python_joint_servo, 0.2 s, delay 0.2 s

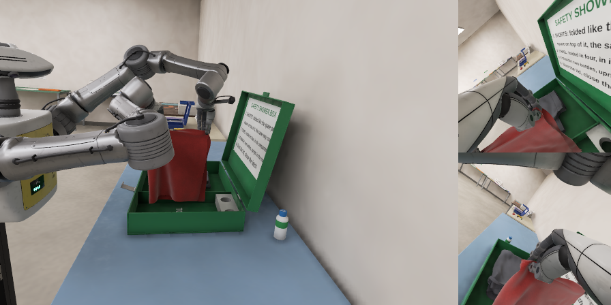R joints 97 33 -62 126 62 -52 53, 441 212 341, 11 35 -93, 25 90 36, 0, tips 19 50 131, 26 63 136, 7 63 136, -11 56 132. L joints 129 40 -121 68 -77 108 -58, 651 209 342, 0 16 -99, 0 -99 -16, 0, tips 19 -49 131, 26 -62 136, 6 -61 135, -11 -54 132. Torso joints 626. Base. Camera 529 -875 557, 19 95 -26, 98 -18 8
right.servo_j([1.689, 0.578, -1.082, 2.194, 1.087, -0.914, 0.932])
right.gripper.move(0.000)
right.move_thumb(0.019, 0.050, 0.131)
right.move_index(0.026, 0.063, 0.136)
right.move_middle(0.007, 0.063, 0.136)
right.move_ring(-0.011, 0.056, 0.132)
left.servo_j([2.249, 0.693, -2.114, 1.184, -1.348, 1.890, -1.020])
left.gripper.move(0.000)
left.move_thumb(0.019, -0.049, 0.131)
left.move_index(0.026, -0.062, 0.136)
left.move_middle(0.006, -0.061, 0.135)
left.move_ring(-0.011, -0.054, 0.132)
torso.move(0.626)
base.move(0.000, 0.000, 0.000)

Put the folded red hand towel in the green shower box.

right.servo_j([1.609, 0.538, -1.079, 2.239, 0.840, -0.964, 1.095])
right.move_thumb(0.023, 0.083, 0.110)
right.move_index(0.020, 0.035, 0.123)
right.move_middle(0.006, 0.047, 0.128)
right.move_ring(-0.011, 0.055, 0.131)
left.servo_j([2.253, 0.681, -2.130, 1.186, -1.374, 1.899, -1.020])
left.move_thumb(0.023, -0.083, 0.110)
left.move_index(0.020, -0.034, 0.122)
left.move_middle(0.005, -0.047, 0.129)
left.move_ring(-0.011, -0.054, 0.131)
